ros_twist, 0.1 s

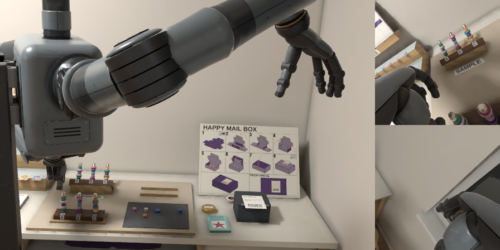R 498 -346 607, 0 0 -100, 100 0 0, 96, tips 17 -13 122, 29 106 123, 6 107 125, -18 107 121. L 93 372 131, 1 -1 -100, -11 -99 1, 19, tips 17 -22 108, 26 -71 109, 6 -44 74, -13 -40 66. Base. Camera -92 -1062 782, 40 87 -28, 91 -40 5

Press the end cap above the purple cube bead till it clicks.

right_twist: {linear: {x: 0.000, y: 0.000, z: 0.000}, angular: {x: 0.00, y: 0.00, z: 0.00}}
right_gripper: {position: 0.096}
right_thumb: {thumb_x: 0.000, thumb_y: 0.000, thumb_z: 0.000}
right_index: {index_x: 0.000, index_y: 0.000, index_z: 0.000}
right_middle: {middle_x: 0.000, middle_y: 0.000, middle_z: 0.000}
right_ring: {ring_x: 0.000, ring_y: 0.000, ring_z: 0.000}
left_twist: {linear: {x: -0.087, y: 0.118, z: 0.017}, angular: {x: 0.00, y: 0.00, z: 0.00}}
left_gripper: {position: 0.020}
left_thumb: {thumb_x: 0.000, thumb_y: 0.000, thumb_z: 0.000}
left_index: {index_x: 0.000, index_y: 0.000, index_z: 0.000}
left_middle: {middle_x: 0.000, middle_y: 0.000, middle_z: 0.000}
left_ring: {ring_x: 0.000, ring_y: 0.000, ring_z: 0.000}
cmd_vel: {linear: {x: 0.000, y: 0.000}, angular: {z: 0.00}}
